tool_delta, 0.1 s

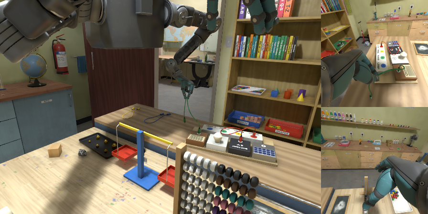R 128 -27 369, 39 89 22, 53 -1 -85, 96, tips 15 -12 123, 21 106 124, 4 106 125, -13 107 122. L 163 333 1153, -5 90 -43, -100 -1 9, 0, tips 15 -39 125, 16 -53 126, 7 -45 63, -11 -43 55. Base. Camera 539, 1 33 95, 100 -2 0

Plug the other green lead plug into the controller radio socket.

R500500500 L491506505501500499500t502486495i502514495m500500500r500500500 B500500500
